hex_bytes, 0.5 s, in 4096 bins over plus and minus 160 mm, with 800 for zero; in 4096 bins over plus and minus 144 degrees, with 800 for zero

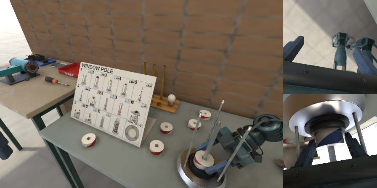R 211 424 264, -75 66 -5, 6 0 -100, 64. L -347 254 166, 0 100 -1, 99 0 14, 110. Base. Head -8 32. Camera 490, 0 53 85, 100 0 0

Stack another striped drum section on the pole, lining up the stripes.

8008195A07F78008006AA800800800800800800000800800800800800
